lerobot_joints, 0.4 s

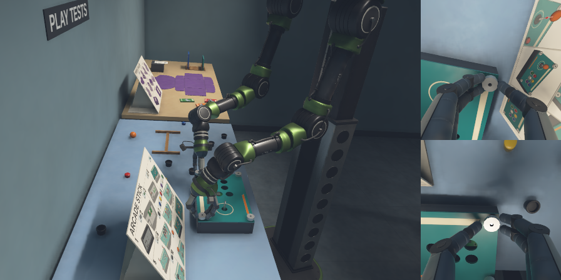R joints -24 12 72 37 -66 111, 502 35 80, 0 0 -100, -12 -99 0, 30, tips 0 -24 145, 12 23 146, -12 23 147. L joints 11 8 78 16 -48 155, 570 297 82, 0 0 -100, 99 -12 0, 21, tips 0 20 146, 12 -18 147, -12 -18 147. Torso joints 844. Base. Camera 877 1112 820, -32 -83 -46, -95 32 8
{"right_j1.pos": -24.3, "right_j2.pos": 12.0, "right_j3.pos": 72.1, "right_j4.pos": 37.0, "right_j5.pos": -65.9, "right_j6.pos": 110.9, "right_grip.pos": 24, "right_thumb_x.pos": 0.0, "right_thumb_y.pos": -24.1, "right_thumb_z.pos": 145.0, "right_index_x.pos": 11.5, "right_index_y.pos": 23.0, "right_index_z.pos": 146.4, "right_middle_x.pos": -11.5, "right_middle_y.pos": 22.7, "right_middle_z.pos": 146.8, "left_j1.pos": 11.4, "left_j2.pos": 7.7, "left_j3.pos": 78.0, "left_j4.pos": 15.8, "left_j5.pos": -48.4, "left_j6.pos": 154.9, "left_grip.pos": 17, "left_thumb_x.pos": 0.0, "left_thumb_y.pos": 19.8, "left_thumb_z.pos": 145.9, "left_index_x.pos": 11.5, "left_index_y.pos": -18.4, "left_index_z.pos": 147.0, "left_middle_x.pos": -11.5, "left_middle_y.pos": -18.4, "left_middle_z.pos": 147.1, "t1.pos": 843.8, "forward.pos": 0.0, "left.pos": 0.0, "turn_left.pos": 0.0}

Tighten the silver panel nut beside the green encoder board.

{"right_j1.pos": -23.7, "right_j2.pos": 23.9, "right_j3.pos": 54.9, "right_j4.pos": 36.7, "right_j5.pos": -95.3, "right_j6.pos": 65.8, "right_grip.pos": 24, "right_thumb_x.pos": 0.0, "right_thumb_y.pos": -24.7, "right_thumb_z.pos": 145.8, "right_index_x.pos": 11.5, "right_index_y.pos": 23.4, "right_index_z.pos": 146.4, "right_middle_x.pos": -11.5, "right_middle_y.pos": 23.0, "right_middle_z.pos": 146.9, "left_j1.pos": 16.8, "left_j2.pos": 14.9, "left_j3.pos": 68.4, "left_j4.pos": 40.0, "left_j5.pos": -74.9, "left_j6.pos": 97.2, "left_grip.pos": 3, "left_thumb_x.pos": 0.0, "left_thumb_y.pos": 7.8, "left_thumb_z.pos": 140.9, "left_index_x.pos": 11.5, "left_index_y.pos": -9.4, "left_index_z.pos": 144.3, "left_middle_x.pos": -11.5, "left_middle_y.pos": -10.4, "left_middle_z.pos": 144.1, "t1.pos": 843.8, "forward.pos": 0.2, "left.pos": -0.1, "turn_left.pos": 0.0}
